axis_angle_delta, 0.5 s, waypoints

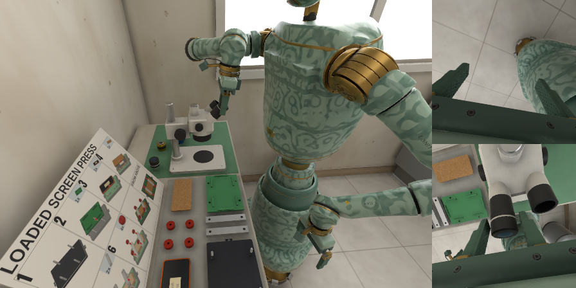R 346 -26 1017, 17 -3 -99, -18 -98 -1, 49. L 137 338 624, 0 0 -100, 0 -100 0, 110. Base. Camera 536 637 1340, -20 -80 -57, -97 25 -2

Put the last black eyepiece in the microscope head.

right position: 0.1 -2.0 6.1; rotation: 0.09 0.59 -0.80 3.1
left position: 0.0 0.0 0.0
base: 0.0 0.0 0.0
